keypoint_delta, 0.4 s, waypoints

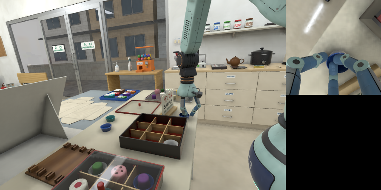R 192 292 652, 0 100 -1, -97 1 25, 9, tips 0 -21 147, 8 4 147, -7 4 146. Base. Camera 320, -2 27 96, 100 7 0

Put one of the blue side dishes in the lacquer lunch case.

R500506500493500502507500498t500506500i496498500m504498500 B500500500
